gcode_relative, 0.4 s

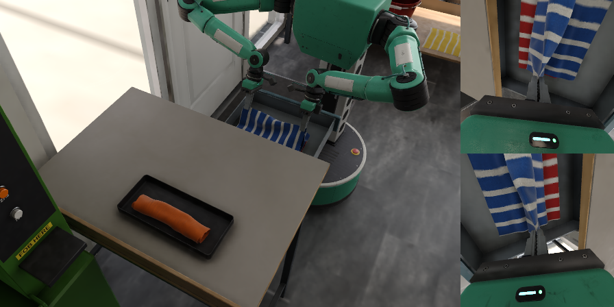R 452 -167 796, 38 4 -93, 92 10 38, 2. L 431 90 802, 38 4 -93, -92 -10 -38, 3. Base. Camera 1532 536 1941, -54 -39 -75, -59 81 0

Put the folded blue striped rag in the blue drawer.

T1 G91 G1 X-17.1 Y-2.0 Z-14.5 A0.0 B0.0 C0.0 S0.0
T2 G91 G1 X-17.9 Y-1.4 Z-15.5 A0.0 B0.0 C0.0 S3.1
